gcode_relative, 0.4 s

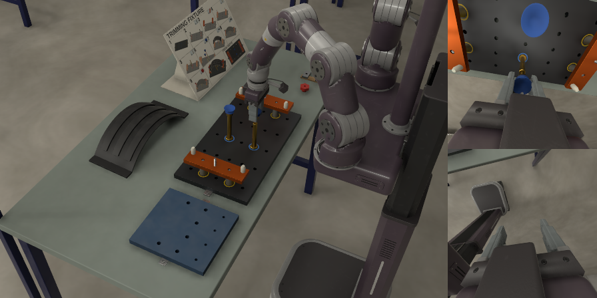R 76 -442 301, 0 -1 -100, 0 -100 1, 74. L 399 -30 175, 0 0 -100, 0 -100 0, 34. Base. Camera -126 1232 1320, 33 -64 -69, -89 -46 0

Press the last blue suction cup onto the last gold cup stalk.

T2 G91 G1 X0.2 Y-0.1 Z-0.4 A-0.3 B-0.1 C0.0 S31.8
